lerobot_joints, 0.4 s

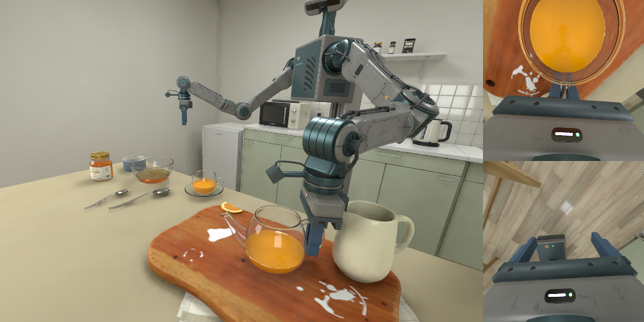R joints 48 0 68 0 -116 0, 725 -239 164, 0 0 -100, 0 -100 0, 110. L joints 10 61 62 60 -86 -40, 447 765 57, 0 -1 -100, -26 -97 0, 9. Torso joints 916. Camera 665 1103 329, -20 -94 -28, -98 19 5
{"right_j1.pos": 48.1, "right_j2.pos": 0.1, "right_j3.pos": 67.7, "right_j4.pos": 0.0, "right_j5.pos": -115.6, "right_j6.pos": -0.1, "right_grip.pos": 100, "left_j1.pos": 10.0, "left_j2.pos": 61.2, "left_j3.pos": 61.7, "left_j4.pos": 60.2, "left_j5.pos": -85.7, "left_j6.pos": -39.7, "left_grip.pos": 8, "t1.pos": 915.5}

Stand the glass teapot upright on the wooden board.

{"right_j1.pos": 48.1, "right_j2.pos": 0.1, "right_j3.pos": 67.6, "right_j4.pos": 0.0, "right_j5.pos": -115.6, "right_j6.pos": -0.1, "right_grip.pos": 100, "left_j1.pos": 10.3, "left_j2.pos": 61.0, "left_j3.pos": 61.4, "left_j4.pos": 59.9, "left_j5.pos": -85.7, "left_j6.pos": -39.9, "left_grip.pos": 31, "t1.pos": 915.5}
